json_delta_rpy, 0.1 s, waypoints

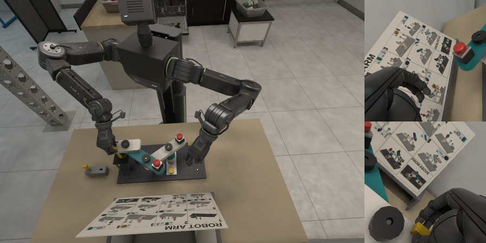R 501 68 223, 1 1 -100, 87 49 1, 11, tips 13 25 105, 21 49 105, 6 49 105, -8 36 47, -18 35 43. L 402 419 286, 0 0 -100, -97 26 0, 43, tips 12 -11 104, 20 -67 106, 6 -68 105, -8 -34 56, -18 -34 49. Base. Camera 657 515 899, -51 -29 -81, -45 89 -3

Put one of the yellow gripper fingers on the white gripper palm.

{"right": {"position": {"x": 0.5, "y": 0.2, "z": 2.7}, "grip": 0.15, "thumb": {"thumb_x": 0.2, "thumb_y": -0.1, "thumb_z": -0.5}, "index": {"index_x": -0.1, "index_y": 1.1, "index_z": -0.2}, "middle": {"middle_x": -0.1, "middle_y": 1.2, "middle_z": -0.2}, "ring": {"ring_x": -0.1, "ring_y": 0.2, "ring_z": 0.0}, "little": {"little_x": 0.5, "little_y": -0.9, "little_z": 0.9}}, "left": {"position": {"x": -0.1, "y": 0.3, "z": 0.2}, "rotation": {"roll": 0.2, "pitch": 0.0, "yaw": -0.3}, "grip": 0.55, "middle": {"middle_x": 0.0, "middle_y": 0.1, "middle_z": 0.0}, "ring": {"ring_x": 0.0, "ring_y": 0.1, "ring_z": -0.5}, "little": {"little_x": 0.7, "little_y": 0.2, "little_z": -1.4}}, "base": {"forward": 0.0, "left": 0.1, "turn_left": 0.0}}
